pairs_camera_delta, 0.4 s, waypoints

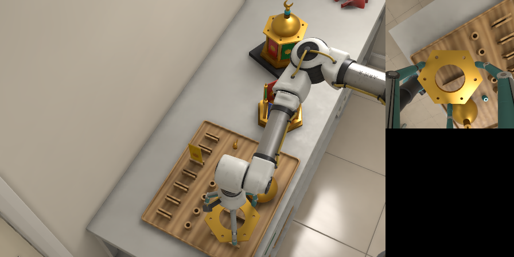R 121 273 1423, 8 56 83, -3 -83 56, 143, tips 0 -77 199, 68 40 200, -68 39 200. Base. Camera 2274, -8 -55 -83

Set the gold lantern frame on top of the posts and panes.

position x=+56 y=-158 z=+13 rotation rx=-0.6 ry=-4.4 rz=-7.0 grip=-15 thumb thumb_x=+0 thumb_y=+18 thumb_z=+2 index index_x=-24 index_y=-14 index_z=+2 middle middle_x=+25 middle_y=-15 middle_z=+2 | base forward=+0 left=+0 turn_left=+0.0
